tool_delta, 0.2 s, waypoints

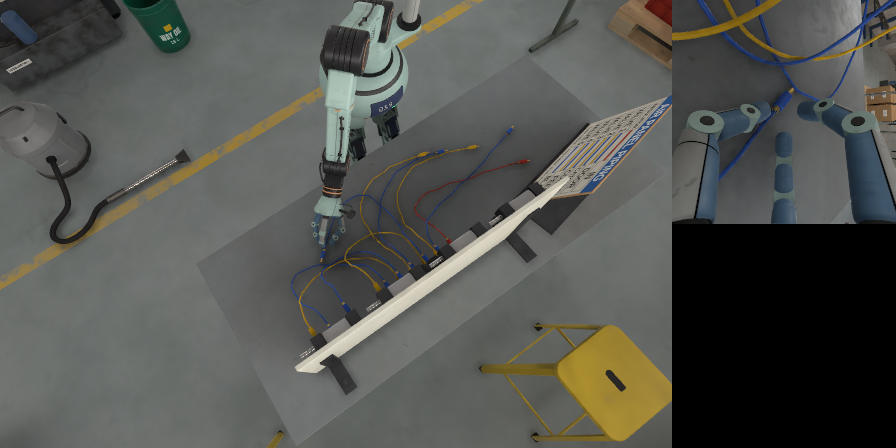R -136 1197 411, -20 59 -79, -91 -41 -7, 30, tips 0 -23 147, 20 12 146, -20 11 146. Base. Camera 2083, -8 93 36, 100 8 0

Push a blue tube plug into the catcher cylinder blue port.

R504502510500500500501t500499499i500500501m499500500
